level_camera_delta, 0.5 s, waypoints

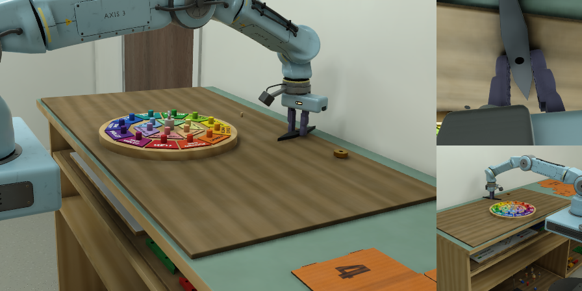R 195 342 1210, 3 100 1, 75 -2 -66, 22. Base. Camera 1126, 1 31 95, 100 -4 0

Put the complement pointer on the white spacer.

R500490500500500500479 B500501500
